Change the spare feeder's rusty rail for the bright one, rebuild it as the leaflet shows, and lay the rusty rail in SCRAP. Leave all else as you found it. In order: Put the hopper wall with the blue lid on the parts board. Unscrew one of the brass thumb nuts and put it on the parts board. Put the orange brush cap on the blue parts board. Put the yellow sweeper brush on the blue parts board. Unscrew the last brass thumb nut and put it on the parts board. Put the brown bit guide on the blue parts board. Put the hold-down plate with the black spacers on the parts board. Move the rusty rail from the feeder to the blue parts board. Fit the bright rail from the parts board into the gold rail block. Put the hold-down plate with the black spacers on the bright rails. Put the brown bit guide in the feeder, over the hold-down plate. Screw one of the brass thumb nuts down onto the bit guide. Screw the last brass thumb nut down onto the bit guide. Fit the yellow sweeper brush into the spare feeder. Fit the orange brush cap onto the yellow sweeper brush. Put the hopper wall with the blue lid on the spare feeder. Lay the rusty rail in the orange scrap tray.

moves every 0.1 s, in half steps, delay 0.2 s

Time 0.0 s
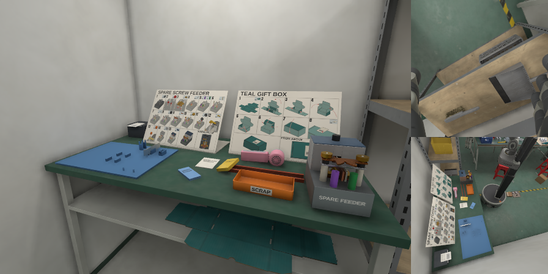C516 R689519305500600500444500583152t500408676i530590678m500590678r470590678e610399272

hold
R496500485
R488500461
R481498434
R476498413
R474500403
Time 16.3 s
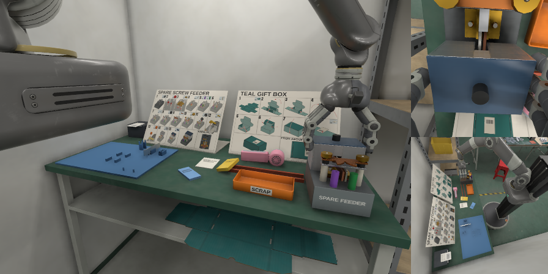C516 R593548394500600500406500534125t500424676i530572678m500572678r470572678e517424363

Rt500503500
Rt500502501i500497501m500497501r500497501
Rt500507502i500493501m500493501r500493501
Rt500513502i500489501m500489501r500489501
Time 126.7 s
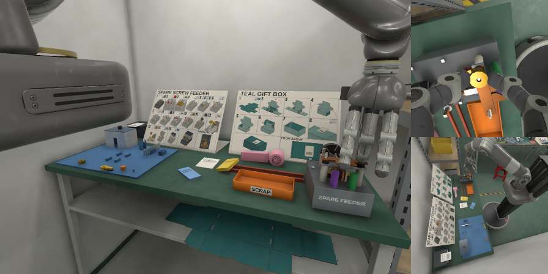C516 R594545368500600500449500414021t500476675i530607670m500520678r470608670e508427378

R500498500500386500500i500494503r500494503
R500500500501386501500
R500498500501388501500i500496502r500497501
R501498501500388500500r500496502
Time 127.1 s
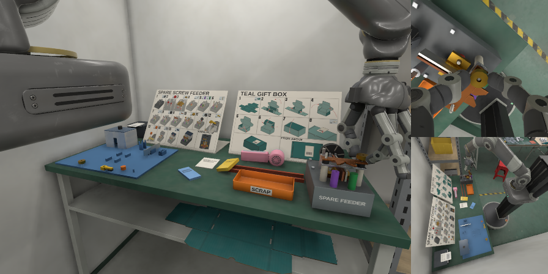C516 R594545368500600499535499406021t500476675i530598675m500520678r470604672e511421369

R501498501500388500500
R500498500501386501500r500495502
R500500500501386501500
R500498500500388500500
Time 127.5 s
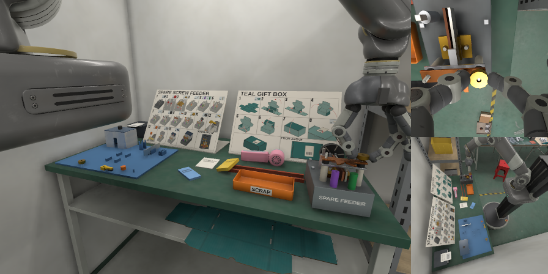C516 R594545368500600499594500467021t500476675i530595676m500520678r470598675e515418360

R499498501500388500500
R499500501500388500500
R499498501500388500500
R499498501500386500500
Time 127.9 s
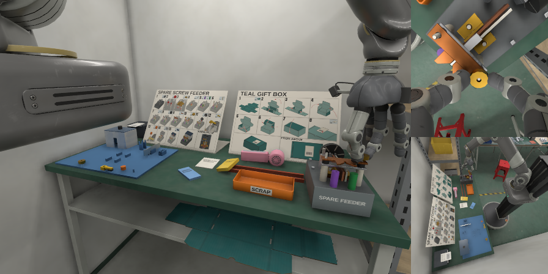C516 R594545368500600500585500552021t500476675i530595677m500520678r470595676e518416350

R499500501501386501500
R499498501500388503500
R499498501500390500500
R499500501500392500500
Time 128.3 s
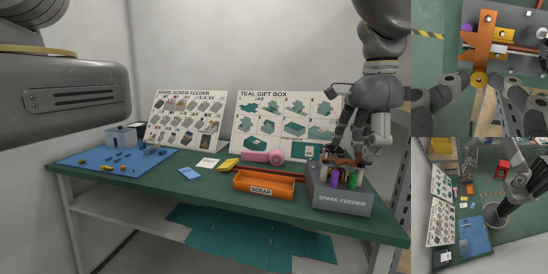C516 R594545368500600500503500600021t500476675i530595677m500520678r470595676e521415340

R499498501500392500500
R499500501500392500500
R499500499500392500500
R499500499500392500500
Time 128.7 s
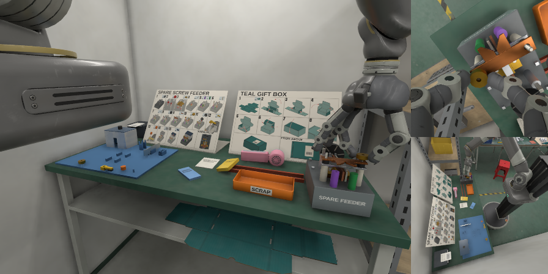C516 R594545368500600500427500568021t500476675i530595677m500520678r470595676e523416332

R500498500500408500500
R500496500500432500500
R500496500500460500500
R500498500500484500500
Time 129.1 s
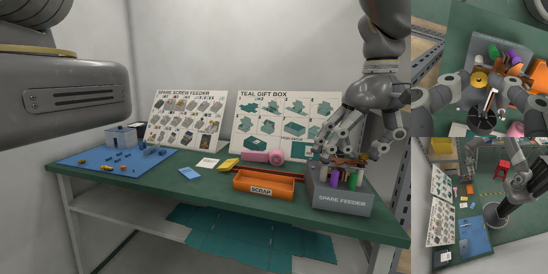C516 R594545368500600500400500500021t500476675i530595677m500520678r470595676e525418326

hold
hold
R500492500
R500484500
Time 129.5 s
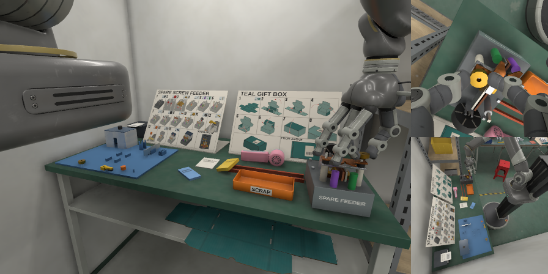C516 R594544368500600500401500487021t500476675i530595677m500520678r470595676e525418326

R499476499
R496470501
R483470506500502500500
R465474510
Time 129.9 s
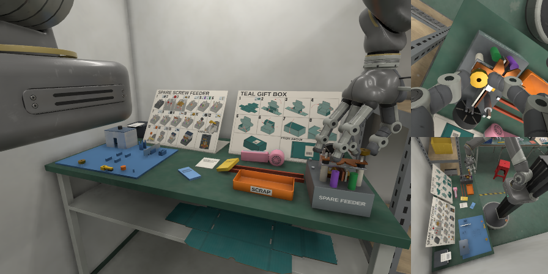C516 R594541368500600500401500487021t500476675i530595677m500520678r470595676e524416326

R435484521500504500500
R410494530501506501500
R397498534500508503500
R396500536499508501500
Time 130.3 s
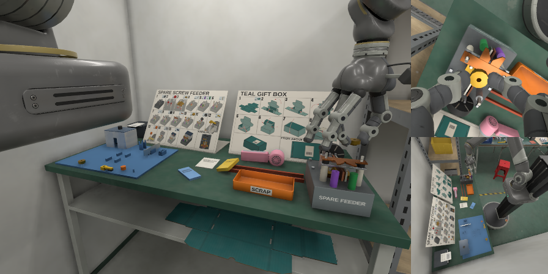C516 R583536372501600500401501490021t500476675i530595677m500520678r470595676e517406326

R397500534500506500500
R396498533500506500500
R397498531499506501500
R399500533500506503500
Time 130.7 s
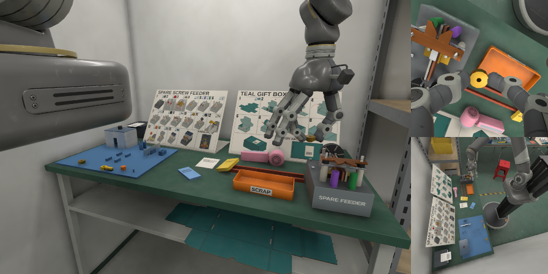C516 R560536380501600500400501496021t500476675i530595677m500520678r470595676e507397331

R397500534500508503500
R397500534500508503500
R397500534500506500500
R397500534500506500500
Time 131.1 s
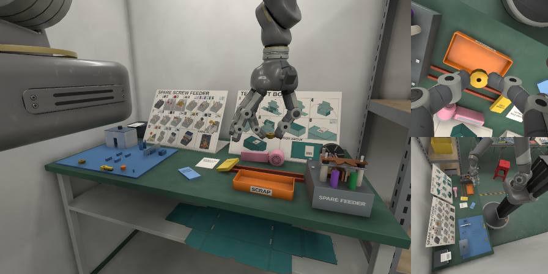C516 R540536387500600500400500501021t500476675i530595677m500520678r470595676e500392336

R399498533500506503500
R399498533500506503500
R399500533500506500500
R396500533500506500500
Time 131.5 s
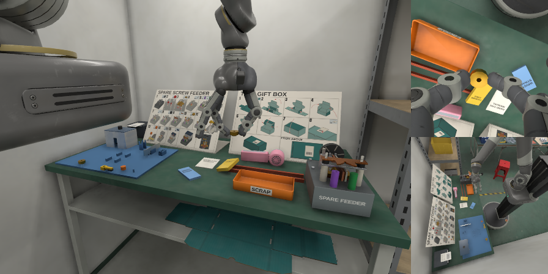C516 R514536395500600500400500507021t500476675i530595677m500520678r470595676e487386344

R397500534500506503500
R399500533500508503500
R399500533500508500500
R397500534500506500500
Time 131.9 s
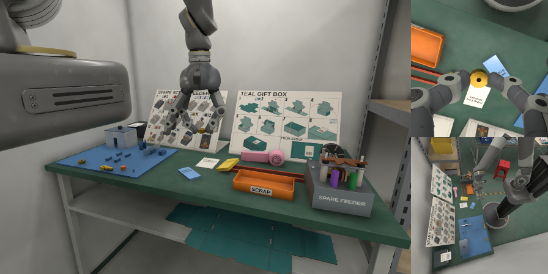C516 R492536403500600500401500512021t500476675i530595677m500520678r470595676e478384351

R396500533500506503500
R399500533500506503500
R400506534501506501500
R402514533500506500500
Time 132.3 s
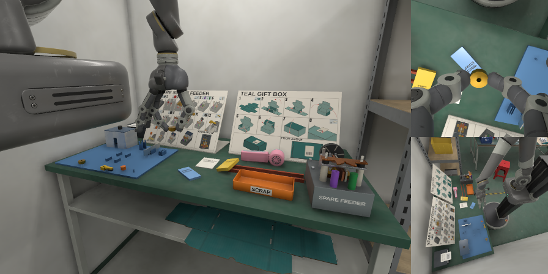C516 R469536411500600500402500518021t500476675i530595677m500520678r470595676e469384358

R403524531500506500500
R403532531501506501500
R406538531501506501500
R406540531501506501500
